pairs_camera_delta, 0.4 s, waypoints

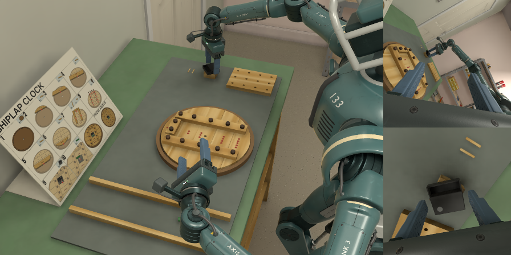R 81 -241 1731, 1 73 68, -36 -63 69, 68. L 3 62 1090, -1 -68 73, 63 -57 -52, 73. Base. Camera 1054, -1 -73 -68

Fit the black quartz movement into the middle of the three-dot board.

R: position x=+0 y=+5 z=+5 rotation rx=+0.0 ry=+0.3 rz=+0.3 | L: position x=+0 y=+0 z=+0 | base forward=+0 left=+0 turn_left=+0.0
